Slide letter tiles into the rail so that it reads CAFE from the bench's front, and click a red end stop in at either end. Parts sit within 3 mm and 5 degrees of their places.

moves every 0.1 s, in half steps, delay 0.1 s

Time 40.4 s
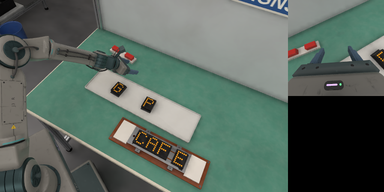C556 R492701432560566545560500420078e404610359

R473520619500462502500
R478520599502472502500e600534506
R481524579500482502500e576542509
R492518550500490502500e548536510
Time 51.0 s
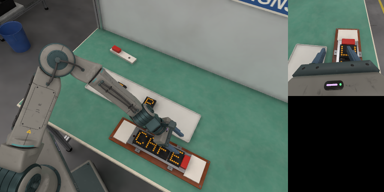C556 R546705327571567478470500405074e439612356

R437494620500472496500
R437494618500472498500
R437492616500470498503
R437494618500470496500
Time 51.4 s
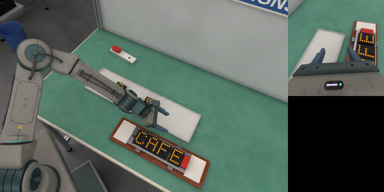C556 R533704352575565493490501401077e418616362

R435496620500470496500
R435494620500472498500
R437494616500472498503
R437494618500472496500
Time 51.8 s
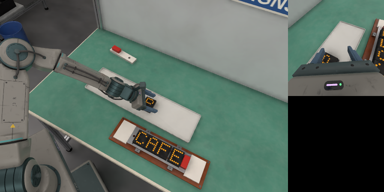C556 R520703376577564508510501401080e403618363

R433498617500470496500
R433500617502470498500
R435502616502470498500
R435504618502472498500
